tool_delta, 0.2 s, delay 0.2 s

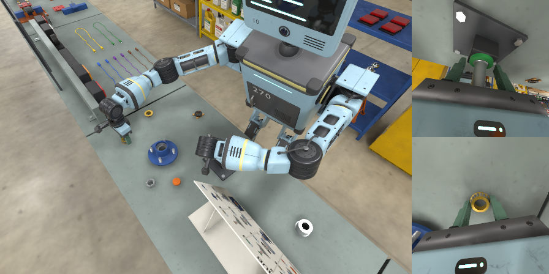R -388 870 645, 0 100 0, -75 0 66, 44. L 77 817 520, 35 85 40, -75 0 66, 64. Base. Camera 882, 0 80 60, 100 0 0

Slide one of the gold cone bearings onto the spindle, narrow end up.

R501499499501501500496 L493500489500500500500 B500500500
